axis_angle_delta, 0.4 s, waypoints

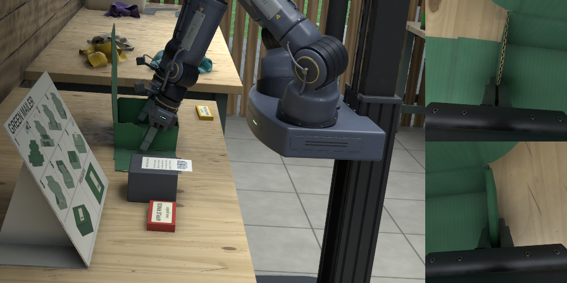R 475 -186 29, 44 1 -90, -3 -100 -3, 10. L 475 61 18, 39 -1 -92, 0 -100 1, 3. Base. Camera 566 1884 637, -14 -94 -31, -99 12 9

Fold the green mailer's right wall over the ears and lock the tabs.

right position: -0.1 0.2 -1.3; rotation: -0.96 -0.10 -0.28 1.7; gripper: 0.9
left position: -0.1 0.3 -0.8; rotation: 0.78 0.60 0.17 0.1; gripper: 0.0
base: 0.0 0.0 0.0
